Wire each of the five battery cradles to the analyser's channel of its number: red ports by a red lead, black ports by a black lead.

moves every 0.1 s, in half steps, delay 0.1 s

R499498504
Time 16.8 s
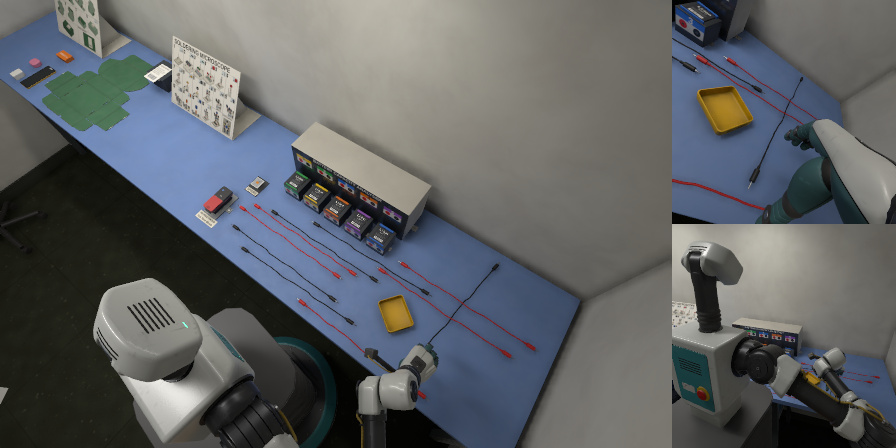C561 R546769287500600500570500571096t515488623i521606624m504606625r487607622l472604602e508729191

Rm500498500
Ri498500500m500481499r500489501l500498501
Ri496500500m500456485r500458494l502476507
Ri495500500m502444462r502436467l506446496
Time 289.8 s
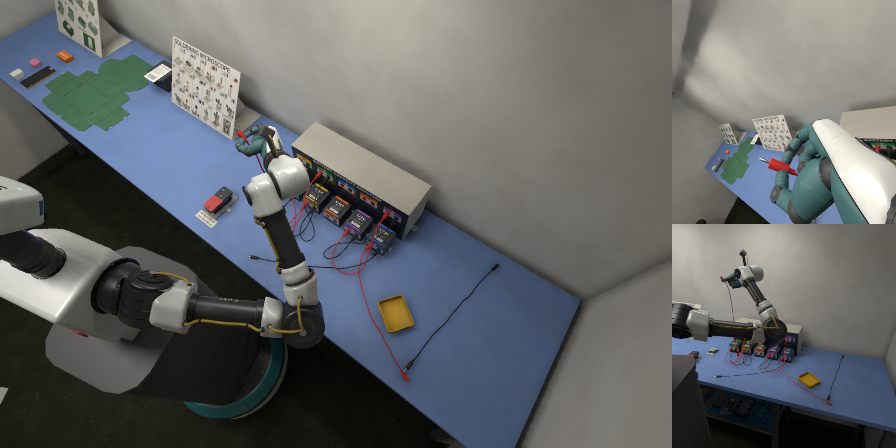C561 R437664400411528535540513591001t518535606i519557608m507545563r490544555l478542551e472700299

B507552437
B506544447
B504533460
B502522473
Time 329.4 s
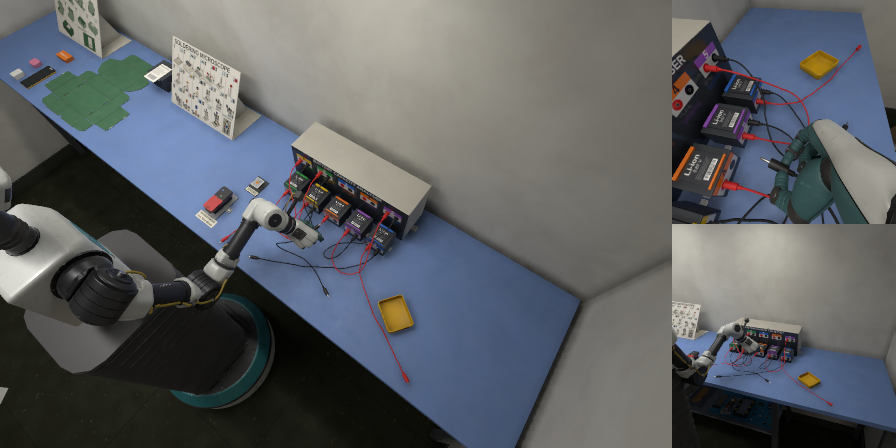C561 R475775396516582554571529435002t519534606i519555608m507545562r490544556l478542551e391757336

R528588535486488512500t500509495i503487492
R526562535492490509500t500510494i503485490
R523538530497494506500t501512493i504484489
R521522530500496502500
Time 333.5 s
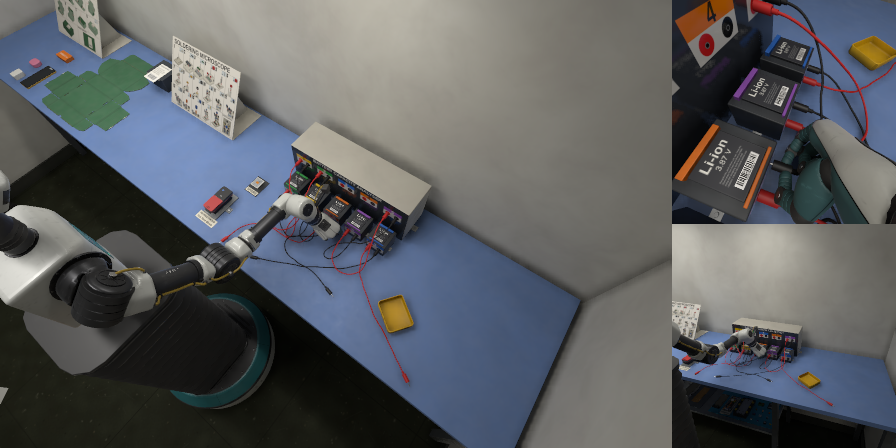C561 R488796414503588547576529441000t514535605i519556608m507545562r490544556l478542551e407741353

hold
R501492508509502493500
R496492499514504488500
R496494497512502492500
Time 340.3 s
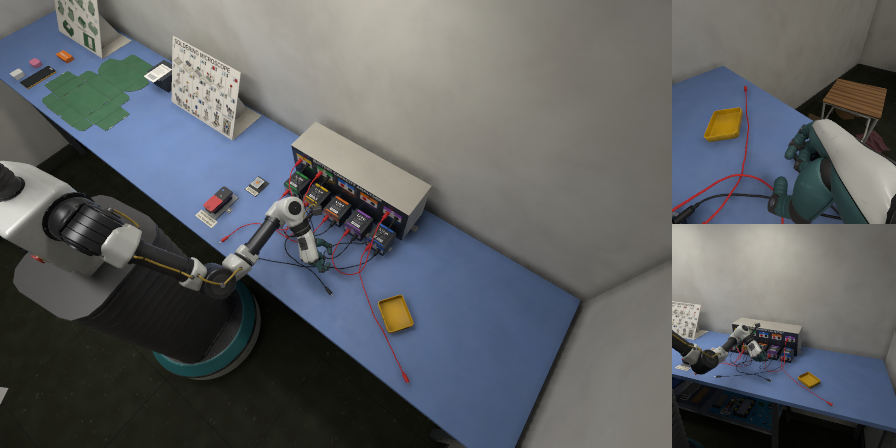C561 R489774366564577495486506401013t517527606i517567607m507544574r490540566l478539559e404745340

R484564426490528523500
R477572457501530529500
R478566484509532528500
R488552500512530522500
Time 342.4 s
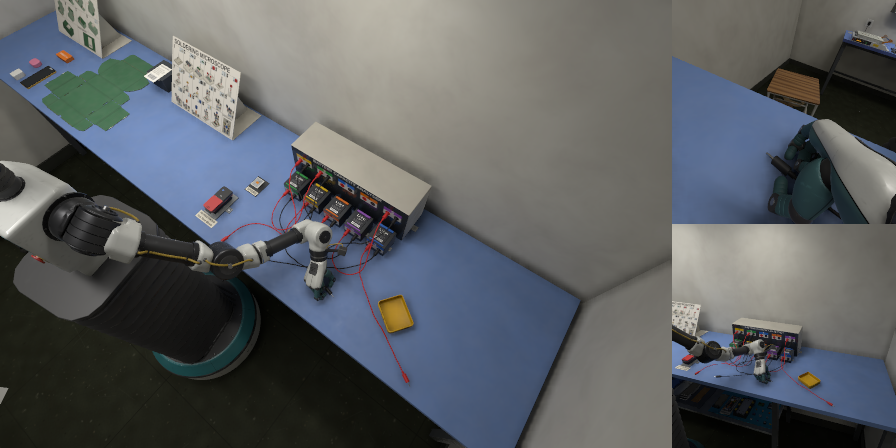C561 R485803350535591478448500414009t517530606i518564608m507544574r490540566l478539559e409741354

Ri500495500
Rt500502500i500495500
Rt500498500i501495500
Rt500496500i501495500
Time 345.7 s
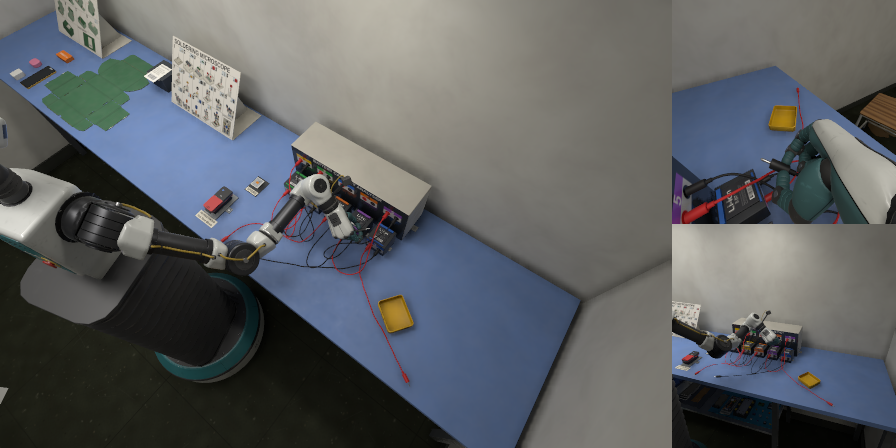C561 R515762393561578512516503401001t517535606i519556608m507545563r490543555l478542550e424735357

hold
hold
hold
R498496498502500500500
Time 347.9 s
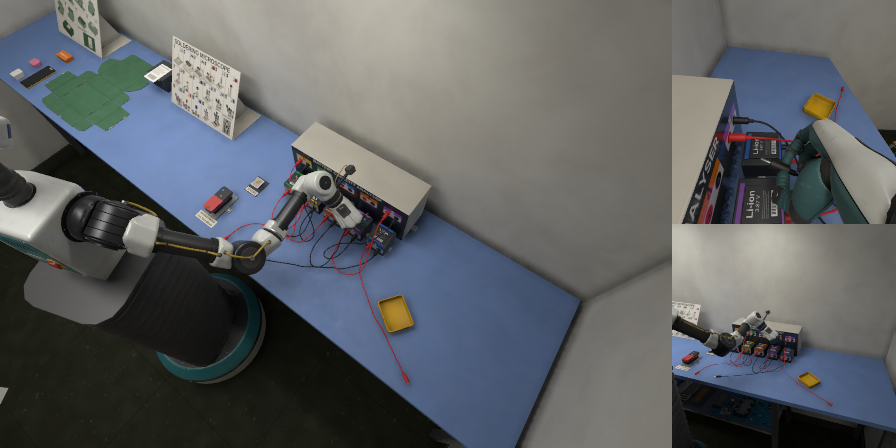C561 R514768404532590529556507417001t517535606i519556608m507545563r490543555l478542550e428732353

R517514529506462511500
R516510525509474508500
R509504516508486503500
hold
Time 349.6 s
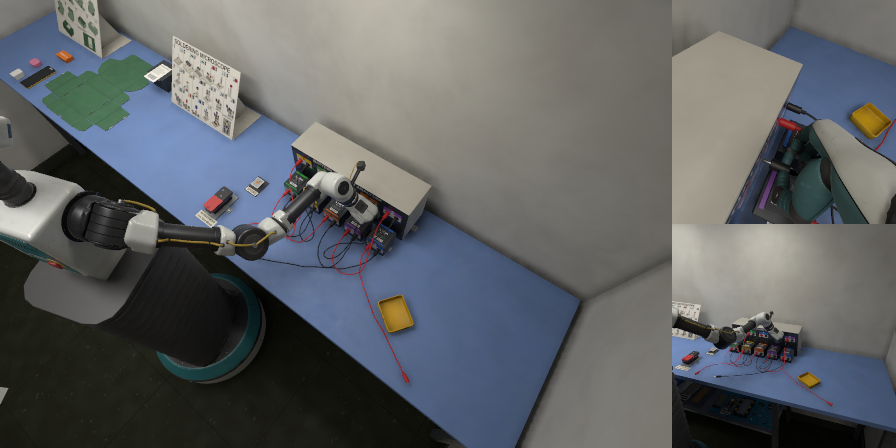C561 R521773414508592538579517441001t517535606i519556608m507545563r490543555l478542550e429728364

hold
hold
R496494501503502496500t504520489i505480485
R495494503507502495500t504521487i505479483
R497494506507502495500
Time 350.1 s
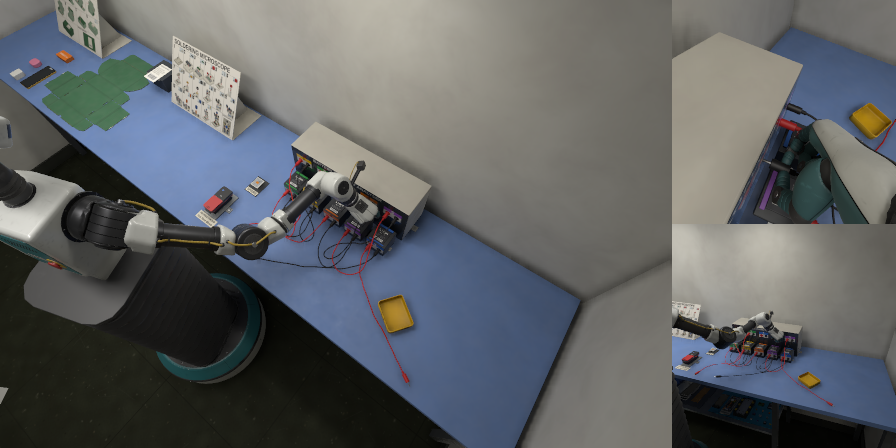C561 R521773415509592539579517441001t517535606i519556608m507545563r490543555l478542550e429729363

R499492508
R502492511
R504492513
R504492515
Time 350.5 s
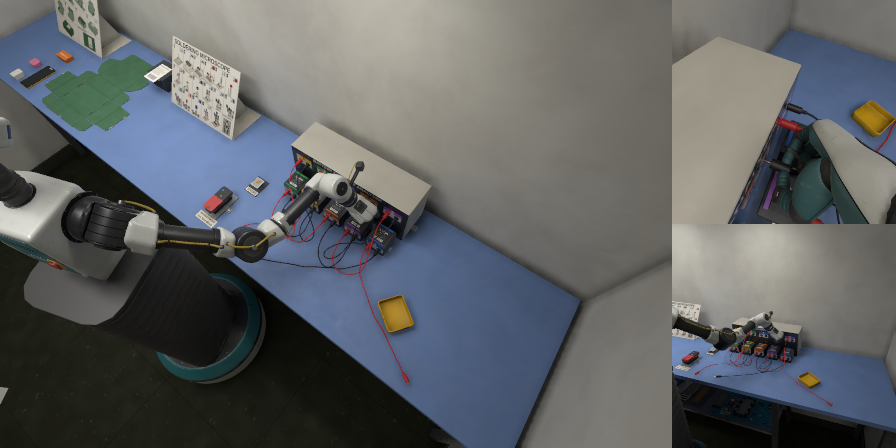C561 R521772415511590541578517440000t517535606i519556608m507545563r490543555l478542550e429729363

R504492515
R504492515
R505492517
R506492521
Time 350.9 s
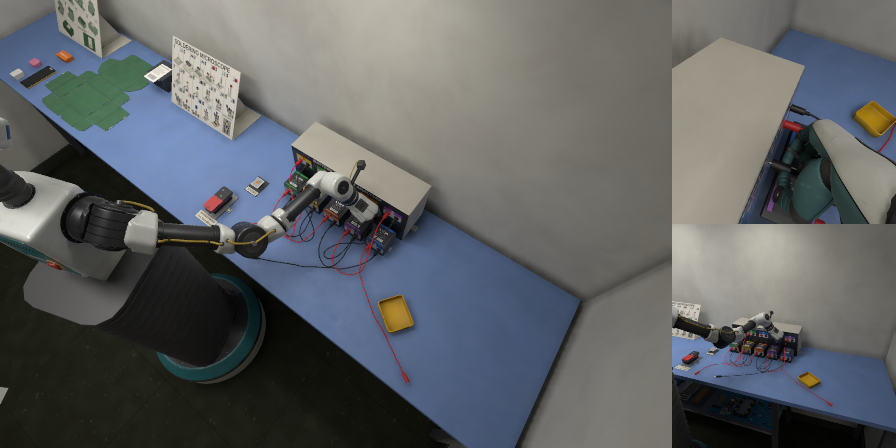C561 R522772416511591541578517440000t516535605i519556608m507545563r490543555l478542550e429728367

R506492521
R504490521t505522486i505479484
R506490523
R506490523
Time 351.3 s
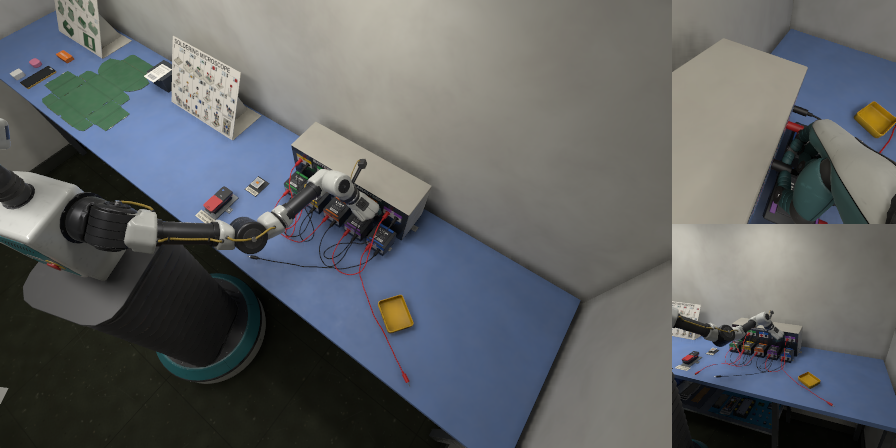C561 R523773417511591541578517440000t515536605i519556608m507545563r490543555l478542550e428727370

R505490519
R501492508507498493500
R496494499514500488500
R496494497
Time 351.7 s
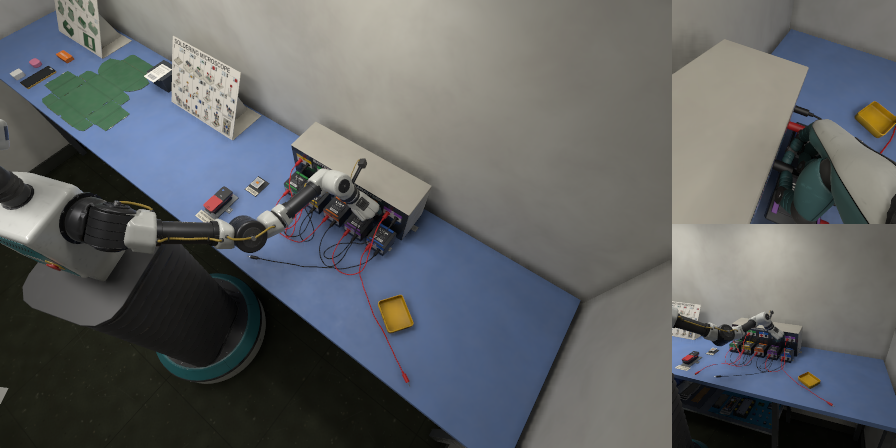C561 R523772418512590542578517440000t514536605i518557608m507545563r490543555l478542550e428728368

R496494501
hold
hold
Rt502511494i502488493
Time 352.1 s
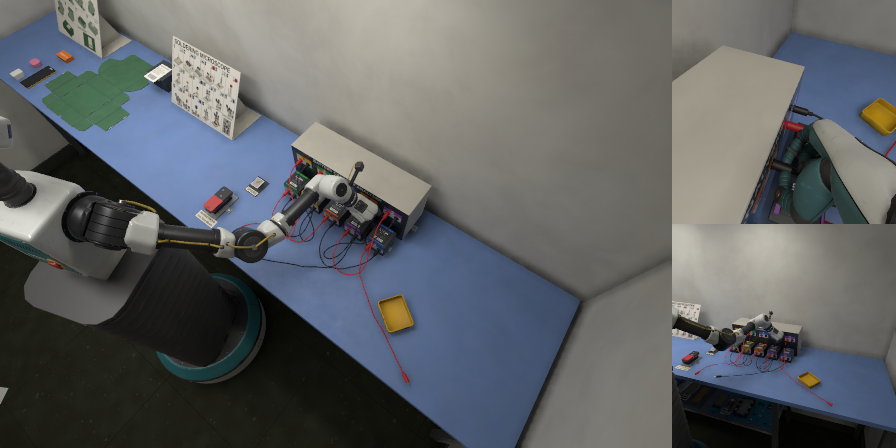C561 R523773418516587546579517441000t515536605i518557608m507545563r490543555l478542550e429730362

Rt499500500i500499500
Rt499498500i498501500
Rt499495502i495503499
Rt501492500i498507498m500499503r500499502l500499501
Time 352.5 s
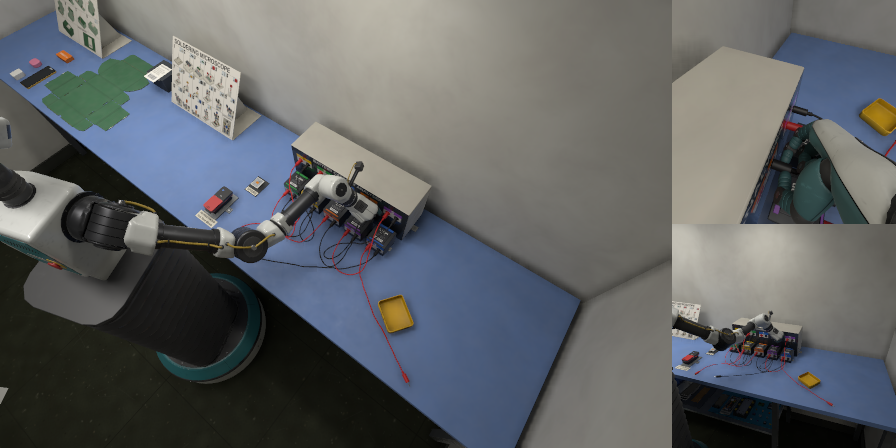C561 R523772418516587546579517441004t515534606i518559609m507545563r490543555l478542550e429730362

Rt502492501i499508498m500499506r500496504l501498505
Rt502498500i499505499r500499505l500498504
Rm500500506r500499503l501498506
R493488493498498500500i500499500m499500505r500500506
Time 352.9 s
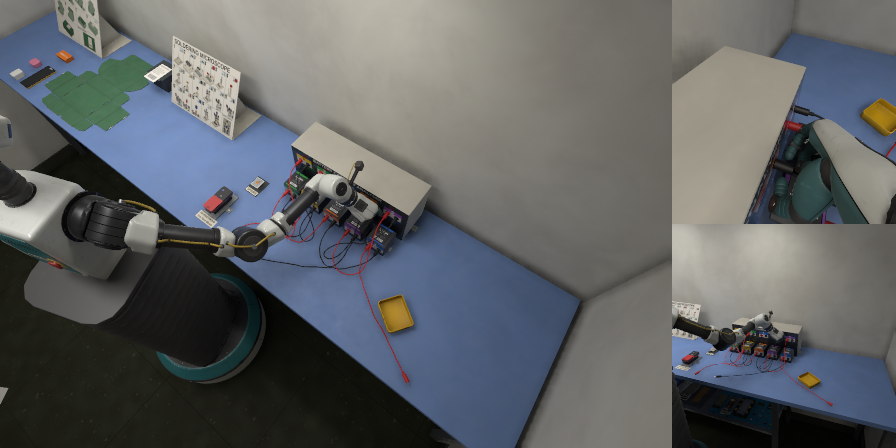C561 R523772418516587546579517441012t517528606i517566607m507544569r490541560l478540555e429730362

R491474484494496501500m499500504r500499505l501500504
R479464478486490502500m500500503r500499504l500500502
R466462476477482504500r500500502
R445464480469472505500m500500501l500500501
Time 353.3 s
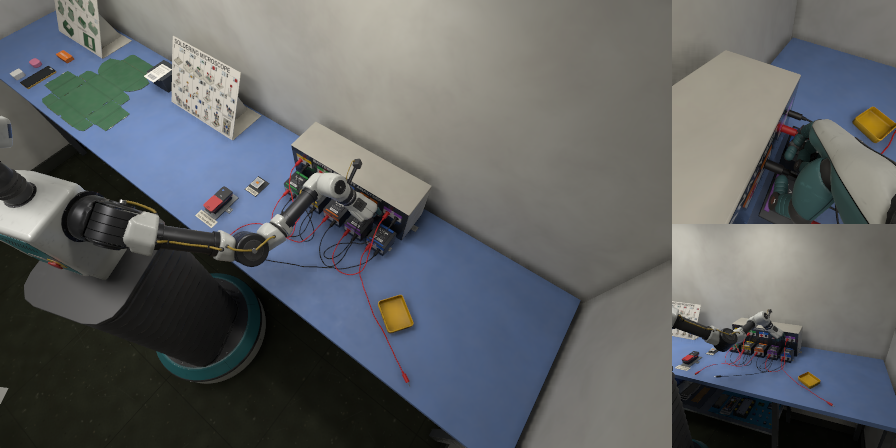C561 R519767414512591539583513445011t517529606i517566607m506544574r490540565l478539559e430728356

R425466487462462508500
R410474492458454511500
R403484495457450513500
R405492496459448513500
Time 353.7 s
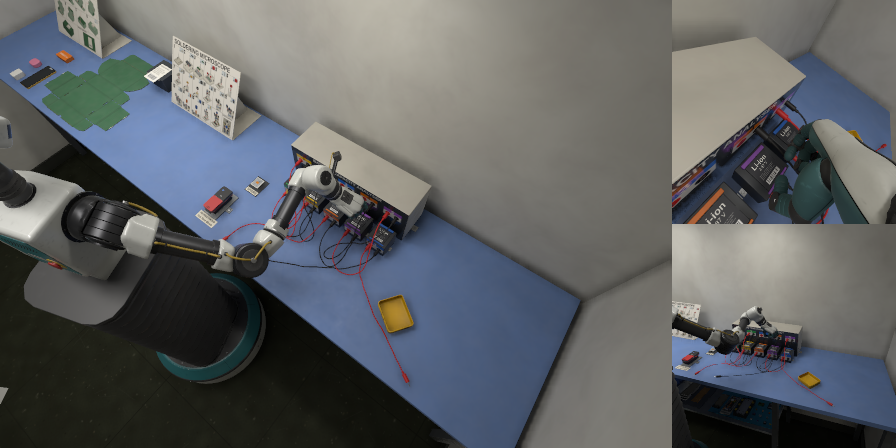C561 R502763411498599513595506469010t517529606i518566607m506544574r490540566l478539560e431727347

R405496496461448514500
R408498494465446514500
R410502494467446517500
R412506495468444519500
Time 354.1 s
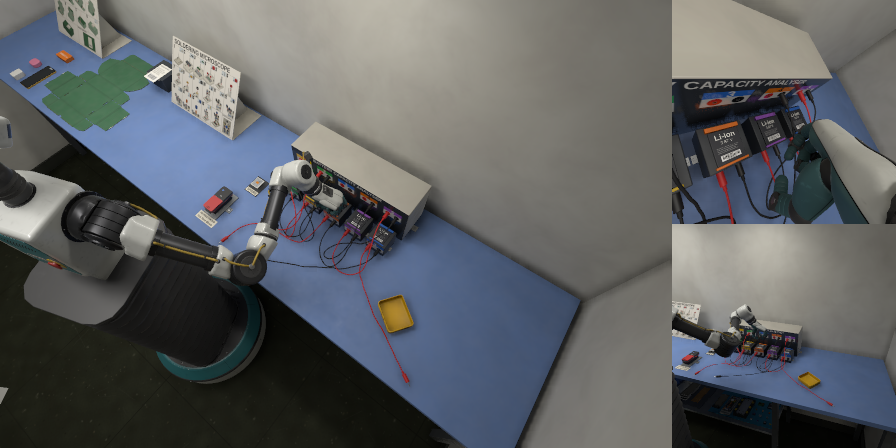C561 R485763409491599489600509500010t517529606i518566607m506544574r490540566l478539560e430728343

R413510497472444521500
R417510498474442520500
R421508500478442521500
R422508503482442521500
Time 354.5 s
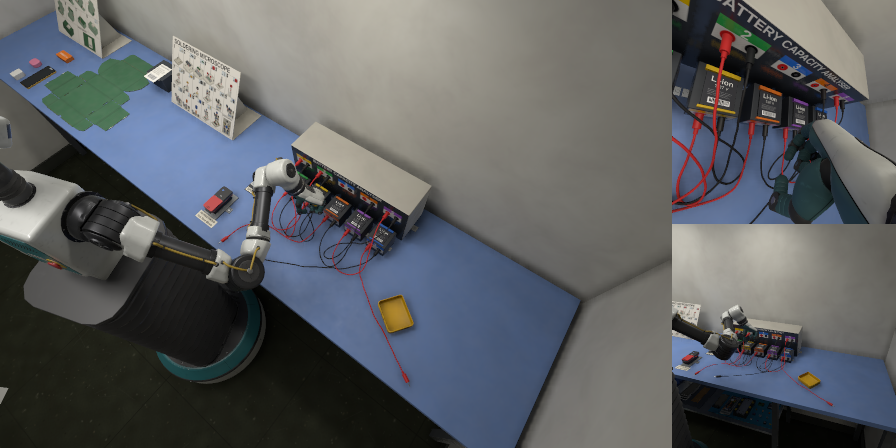C561 R468765407488593464590526536010t517529606i518565607m506544574r490540566l478539560e429729340

R426506505484440522500
R426506507486440522500
R426506507490440523500
R426508505492440523500
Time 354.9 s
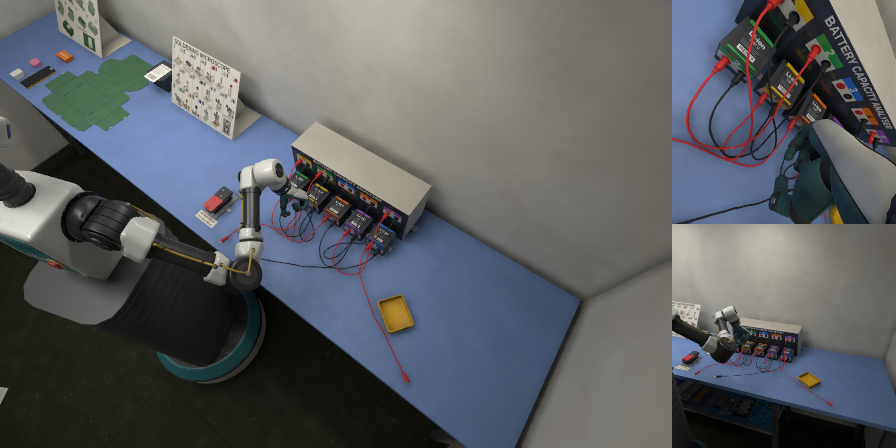C561 R451767407494586449558545568010t517529606i518566607m506544574r490540566l478539560e426733338

R428508504494440523500
R427512501494440523500
R425514499496440526500
R424518495498440526500
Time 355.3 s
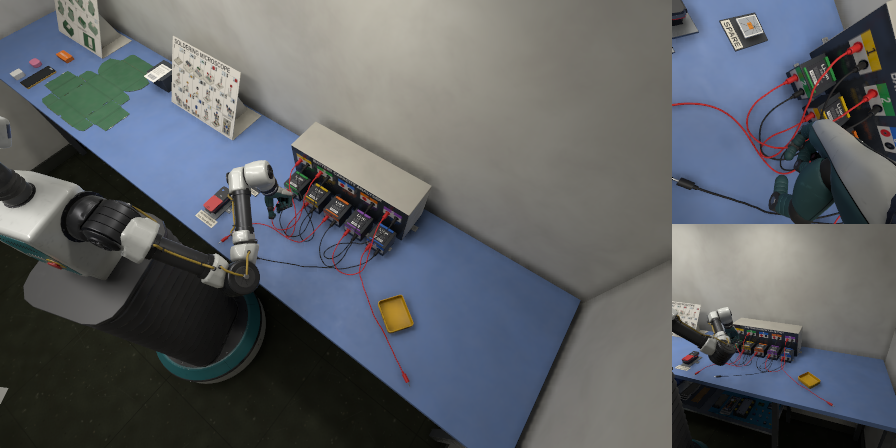C561 R437769407503583445517554582010t517529606i518566607m506544574r490540566l478539560e423735337

R424520493501440527500
R421524490503442529500
R419526490505444531500
R414530491510446536500
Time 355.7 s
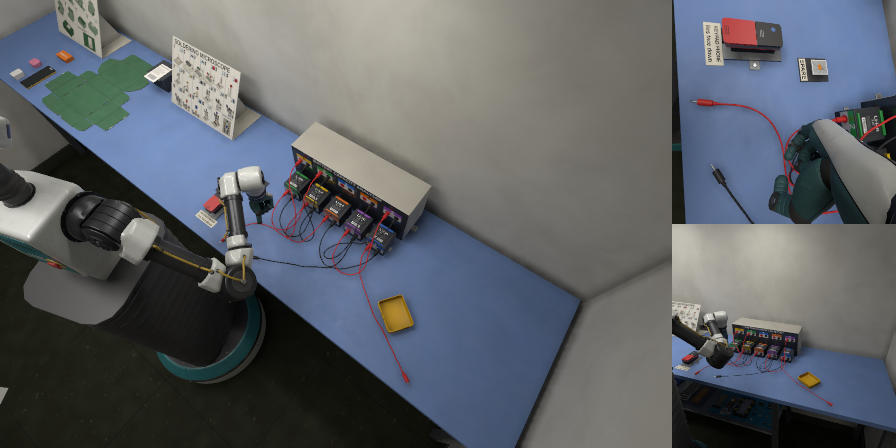C561 R421774405509585449471552581010t517529606i518566607m506544574r490540566l478539560e421737333

R411534497515450539500
R405540498519458544500
R397548494520468550500
R406552492518480550500
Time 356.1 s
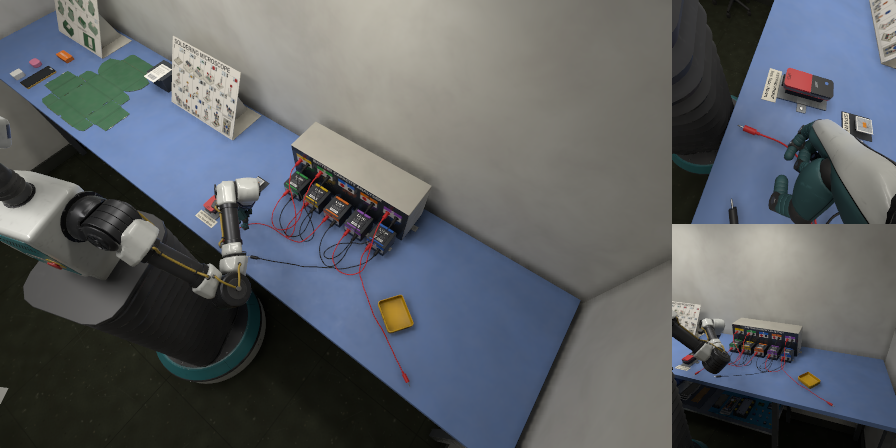C561 R402783404496592461435527571010t517529606i518566607m506544574r490540566l478539560e416740329

R422552493515490543500
R446550495513498533500
R474544498510502522500
R492532499508504514500
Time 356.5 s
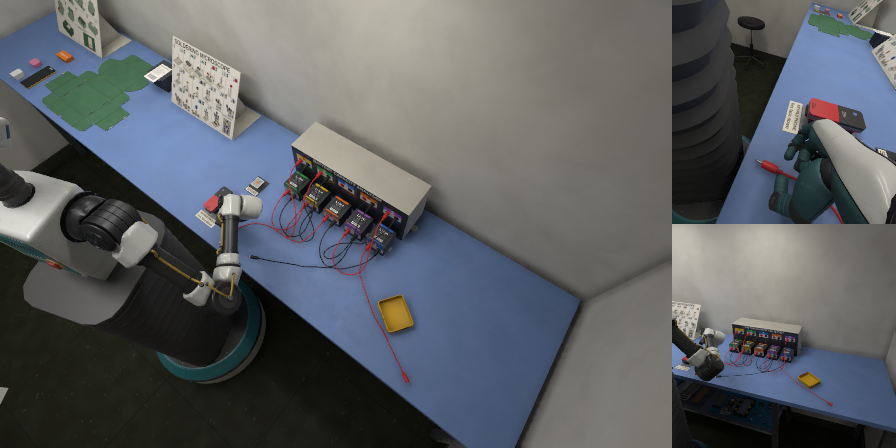C561 R389793402475592469428504569010t517529606i518566607m506544574r490540566l478539560e409744324

R500516502
hold
hold
hold
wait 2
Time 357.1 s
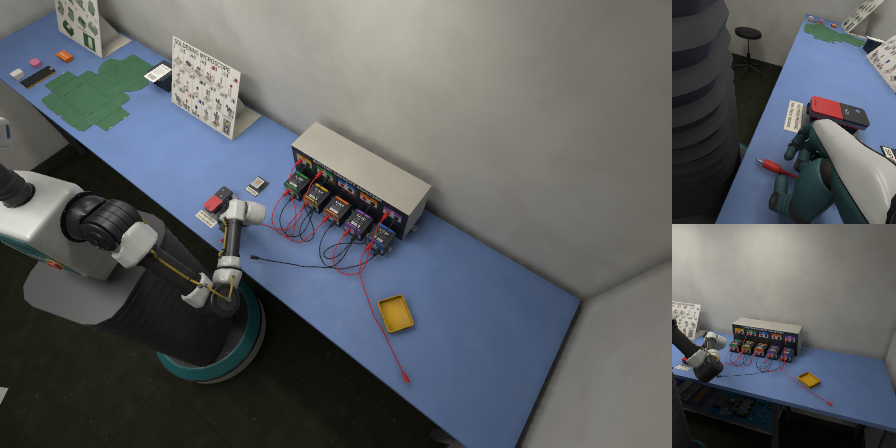C561 R389796402472591471429500570010t517529606i518566607m506544574r490540566l478539560e409744324

hold
R499498504
hold
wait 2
R486512500500504500500
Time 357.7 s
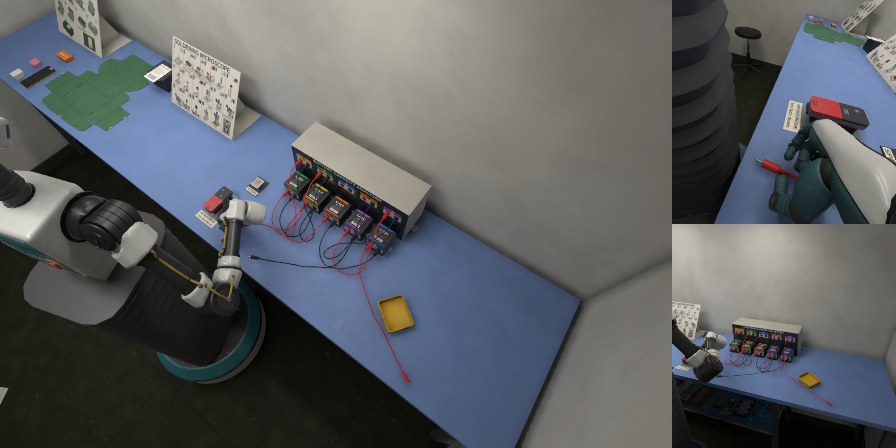C561 R389796403472591471429501570010t517529606i518566607m506544574r490540566l478539560e408745324

R476528498500510502500
R476536498
R486530500500504500500
R496518501
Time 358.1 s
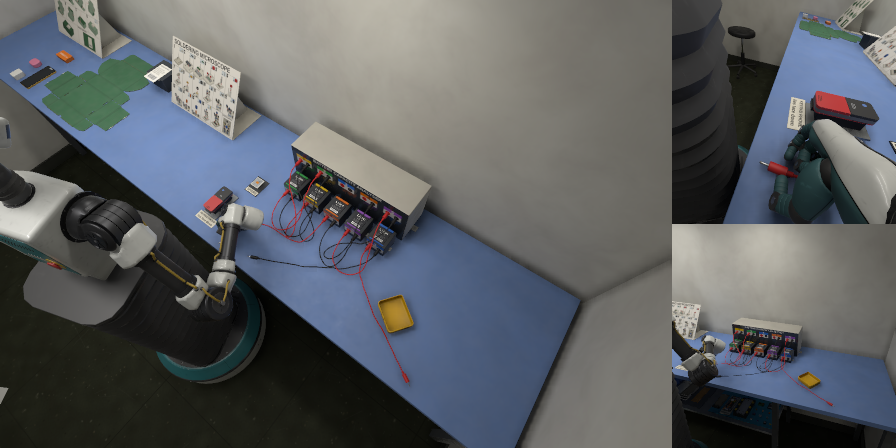C561 R386802402470591472432500573010t517529606i518566607m506544574r490540566l478539560e401749323

R500506502
hold
hold
Rt500504500i500495500
hold
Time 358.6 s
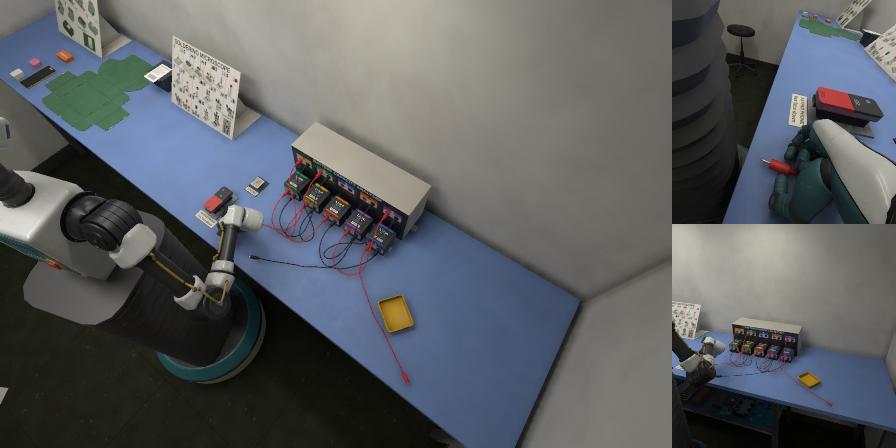C561 R386803402470591472432500574010t517530606i518565608m506544574r490540566l478539560e401749323

Rt500504500
Ri501495500
Rt500502500i501495500
Ri501495500
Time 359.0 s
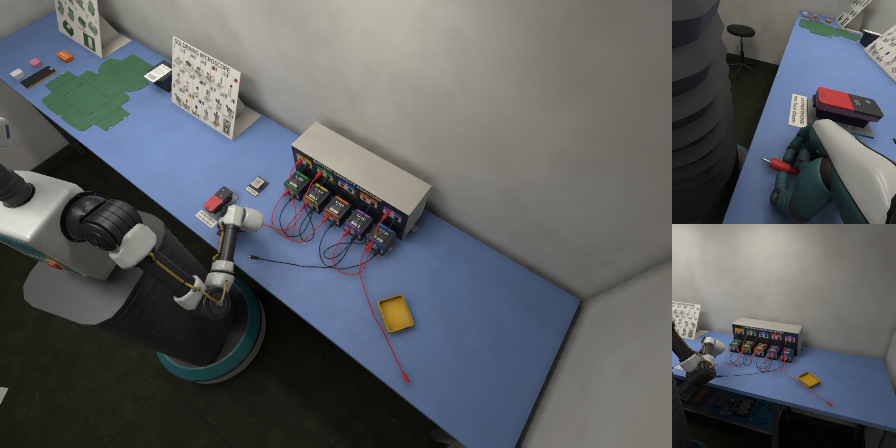C561 R386803402470591472432500574003t518533606i518560608m506544574r490540566l478539560e401749323

Rt500500499i500498499
Rt501507496i501493495m500500498r500500498l501500498
Rt502514492i503488491m500500497r500500497
Rt502515492i503486492m500500497l501500497
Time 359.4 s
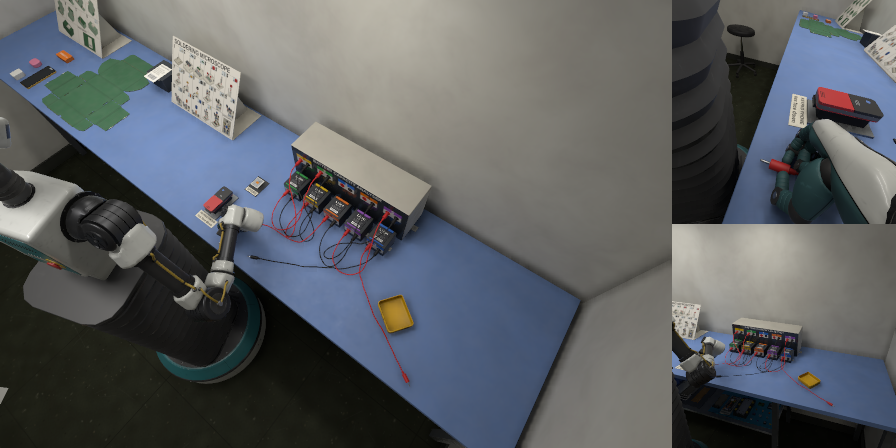C561 R386803402470591472432500574001t518534605i519557607m506544573r490540565l479539559e401749323

R498496502500500502500t502515492i503486492m500500497r500500497
R500482502495500507500t501511495i502489495m500500497r500500497l501500497
R505466505492498513500t500506497i501493497m500500497
R516446511489494514500i501494497m500500497r500500497l500500498
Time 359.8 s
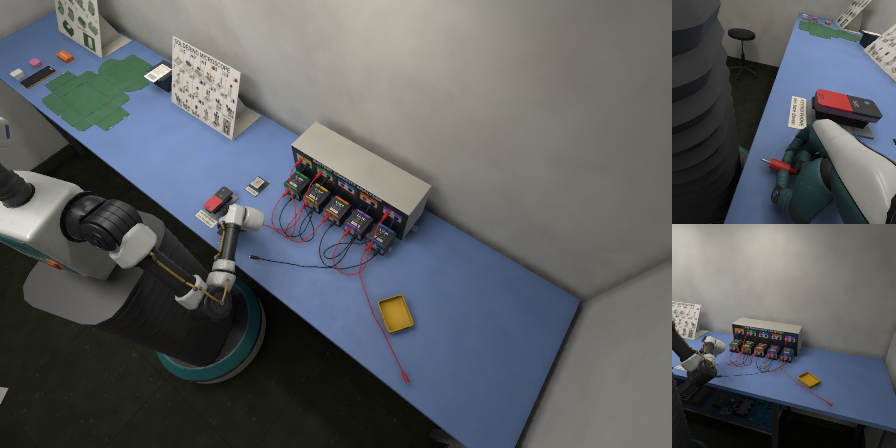C561 R386800402466589470432499573000t518535605i519557607m506544569r490540561l479539555e404748325

R527428517490492510500t501506497m500500497l500500498
R543408520489490506500m500500497r500501497l500500498
R554396518485490504500
R563390513480494501500t501508497i502492496m500500497l500501498
